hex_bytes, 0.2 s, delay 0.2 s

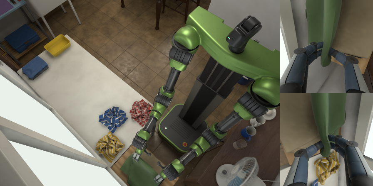R -64 1456 151, -26 82 -51, -53 -56 -63, 3, tips 0 -9 142, 12 11 145, -12 12 145. L 78 1458 19, -49 82 -30, 60 56 57, 3, tips 0 8 142, 12 -12 145, -12 -11 145. Base. Camera 1827, -3 91 42, 100 3 0

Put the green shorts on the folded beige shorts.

80572981A84780480EFFF8008008008008008008008008008018D08247B17FF7F6FFF800800800800800800800800800800800800
